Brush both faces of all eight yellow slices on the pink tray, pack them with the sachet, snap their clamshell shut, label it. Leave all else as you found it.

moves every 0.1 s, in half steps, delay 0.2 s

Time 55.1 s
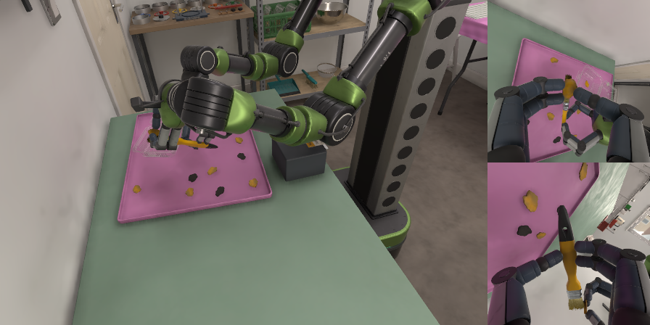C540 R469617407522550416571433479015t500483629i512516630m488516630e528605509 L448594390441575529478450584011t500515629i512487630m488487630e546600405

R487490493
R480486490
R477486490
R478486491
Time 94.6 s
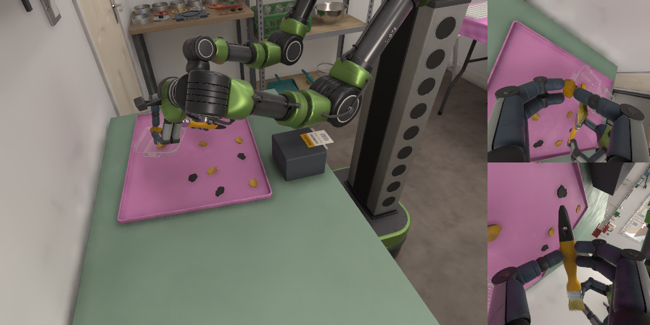C540 R473614434529547416563425480015t500484629i512516630m488516630e536603527 L445600402445581523462452579012t500515629i512486631m488487631e550594418

R538392595493538478500 L458562614481490453500
R536396588494536480500 L458564616481490453500
R527422565495526485500 L460564615481490453500
R517454537 L460566615481492453500
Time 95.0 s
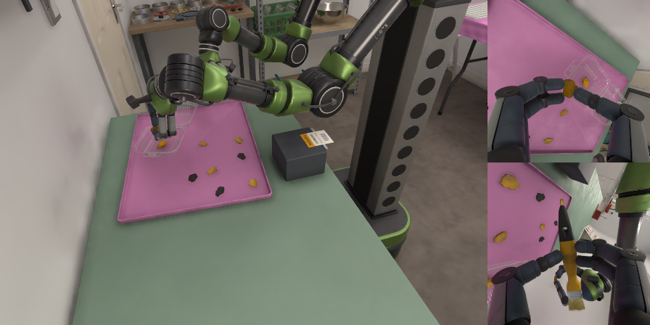C540 R478597448515541410548418470015t500484629i512516630m488516630e540607533 L438610419467593513449471581012t500515629i512486631m488487631e542590427

L463568605483492457500
L467572592486494462500
L481572562490496475500
L493568534
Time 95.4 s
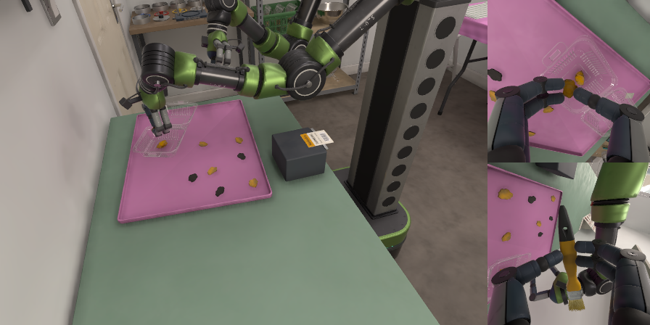C540 R481590455509539409541415467015t500484629i512516630m488516630e541607534 L432621436492600503440493580012t500515629i512486631m488487631e530580436

L502562513
L503556506
L501544501
L501534501
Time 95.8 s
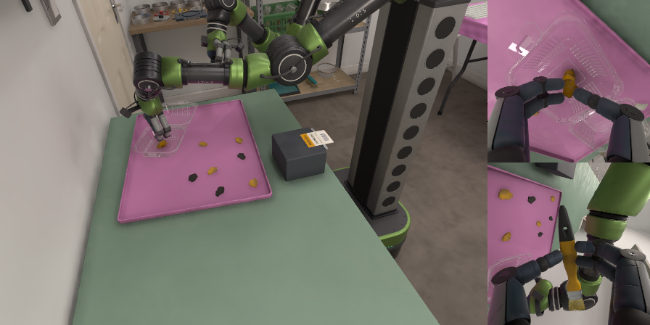C540 R481590455509539408541415468015t500484629i512516630m488516630e541607534 L430632442500600500439501579012t500515629i512486631m488487631e527577439

hold
L503508500
hold
hold
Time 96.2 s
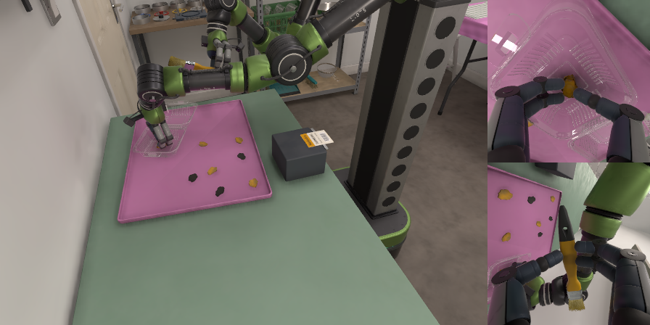C540 R481590455509539408541415468015t500484629i512516630m488516630e541607534 L430638442500600500439500579012t500515629i512486631m488487631e527577439

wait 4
R501498499
hold
hold
Lt500497499i500503499m500502500
Lt500500501i500501500m500501500
Lt500502500i500498500m500498500
